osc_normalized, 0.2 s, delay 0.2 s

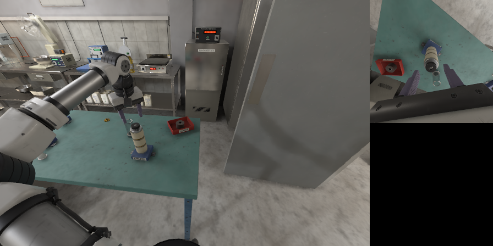R 759 142 278, 15 4 -99, -50 87 -4, 60. Base. Camera 256 -12 599, 79 -12 -60, -14 -99 0

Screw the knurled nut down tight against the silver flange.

[-0.080, -0.026, 0.031, 0.020, -0.084, 0.001, -0.08, 0.000, 0.000, 0.000]
